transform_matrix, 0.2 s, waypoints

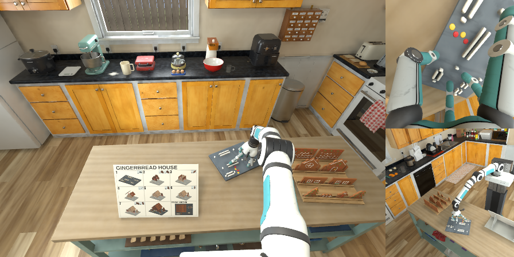R 743 -182 929, 5 5 -100, 100 3 5, 63, tips 0 -47 147, 113 -37 129, 21 29 147, -21 29 147, -112 -37 129. Base. Camera 27 183 1876, 73 -2 -68, -3 -100 0
matrix: -0.032 0.998 0.052 0.743 0.998 0.030 0.051 -0.182 0.049 0.053 -0.997 0.929; gripper: 0.063; thumb: 0.000 -0.047 0.147; index: 0.113 -0.037 0.129; middle: 0.021 0.029 0.147; ring: -0.021 0.029 0.147; little: -0.112 -0.037 0.129
base: 0.000 0.000 0.000

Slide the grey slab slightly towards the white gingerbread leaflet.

matrix: -0.242 0.970 0.020 0.744 0.970 0.241 0.024 -0.189 0.019 0.025 -1.000 0.930; gripper: 0.045; thumb: 0.000 -0.036 0.147; index: 0.112 -0.036 0.130; middle: 0.016 0.022 0.147; ring: -0.016 0.023 0.147
